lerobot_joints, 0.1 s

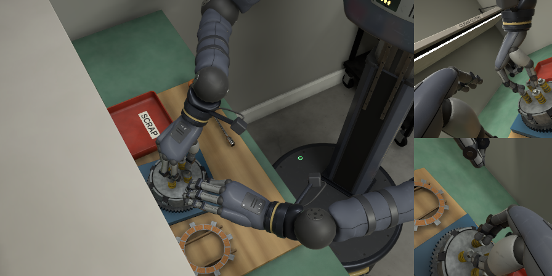R joints 26 32 -33 103 16 -79 44, 567 -217 126, 0 1 -100, 99 -14 0, 19, tips 15 30 125, 24 63 126, 6 64 125, -10 40 66, -22 40 59. L joints 45 10 -46 63 104 -45 -71, 610 -92 185, 15 -60 -78, -19 76 -62, 96, tips 15 12 123, 21 -106 124, 4 -106 125, -13 -107 122, -28 -104 102. Torso joints 858. Base. Camera 999 203 1117, -44 -36 -82, -63 78 0
{"right_j1.pos": 26.2, "right_j2.pos": 31.7, "right_j3.pos": -33.4, "right_j4.pos": 103.1, "right_j5.pos": 16.4, "right_j6.pos": -78.7, "right_j7.pos": 43.7, "right_grip.pos": 20, "right_thumb_x.pos": 14.5, "right_thumb_y.pos": 29.6, "right_thumb_z.pos": 124.6, "right_index_x.pos": 23.9, "right_index_y.pos": 63.5, "right_index_z.pos": 125.5, "right_middle_x.pos": 6.1, "right_middle_y.pos": 64.0, "right_middle_z.pos": 124.9, "right_ring_x.pos": -9.8, "right_ring_y.pos": 40.3, "right_ring_z.pos": 65.7, "right_little_x.pos": -21.7, "right_little_y.pos": 39.5, "right_little_z.pos": 59.3, "left_j1.pos": 44.9, "left_j2.pos": 10.5, "left_j3.pos": -46.2, "left_j4.pos": 63.3, "left_j5.pos": 103.5, "left_j6.pos": -45.4, "left_j7.pos": -71.2, "left_grip.pos": 100, "left_thumb_x.pos": 15.1, "left_thumb_y.pos": 12.0, "left_thumb_z.pos": 123.1, "left_index_x.pos": 21.1, "left_index_y.pos": -105.7, "left_index_z.pos": 124.2, "left_middle_x.pos": 4.0, "left_middle_y.pos": -106.2, "left_middle_z.pos": 125.3, "left_ring_x.pos": -12.5, "left_ring_y.pos": -106.9, "left_ring_z.pos": 121.5, "left_little_x.pos": -28.1, "left_little_y.pos": -104.4, "left_little_z.pos": 102.2, "t1.pos": 857.8, "forward.pos": 0.0, "left.pos": 0.0, "turn_left.pos": 0.0}

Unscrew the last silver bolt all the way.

{"right_j1.pos": 27.0, "right_j2.pos": 21.3, "right_j3.pos": -33.1, "right_j4.pos": 100.2, "right_j5.pos": -1.7, "right_j6.pos": -96.6, "right_j7.pos": 64.9, "right_grip.pos": 20, "right_thumb_x.pos": 14.6, "right_thumb_y.pos": 29.5, "right_thumb_z.pos": 124.7, "right_index_x.pos": 23.8, "right_index_y.pos": 63.2, "right_index_z.pos": 125.4, "right_middle_x.pos": 6.1, "right_middle_y.pos": 64.0, "right_middle_z.pos": 124.8, "right_ring_x.pos": -9.8, "right_ring_y.pos": 40.3, "right_ring_z.pos": 65.5, "right_little_x.pos": -21.5, "right_little_y.pos": 39.5, "right_little_z.pos": 59.3, "left_j1.pos": 44.9, "left_j2.pos": 10.5, "left_j3.pos": -46.2, "left_j4.pos": 63.2, "left_j5.pos": 103.5, "left_j6.pos": -45.4, "left_j7.pos": -71.3, "left_grip.pos": 100, "left_thumb_x.pos": 15.1, "left_thumb_y.pos": 12.0, "left_thumb_z.pos": 123.1, "left_index_x.pos": 21.1, "left_index_y.pos": -105.7, "left_index_z.pos": 124.2, "left_middle_x.pos": 4.0, "left_middle_y.pos": -106.2, "left_middle_z.pos": 125.3, "left_ring_x.pos": -12.5, "left_ring_y.pos": -106.9, "left_ring_z.pos": 121.5, "left_little_x.pos": -28.1, "left_little_y.pos": -104.4, "left_little_z.pos": 102.2, "t1.pos": 857.9, "forward.pos": 0.1, "left.pos": -0.1, "turn_left.pos": 0.0}
